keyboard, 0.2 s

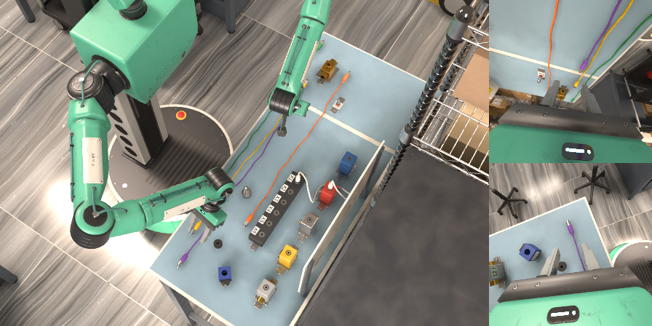R -187 1661 574, -35 85 -40, -72 3 69, 44. L 127 1647 1009, 26 85 46, -89 2 45, 45. Base. Camera 1759, -3 90 44, 100 3 0

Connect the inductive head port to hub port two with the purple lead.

R> a24 f7 s24 k4 q5 j5 z2 L> a8 f15 w20 i6 e3 l2 z2
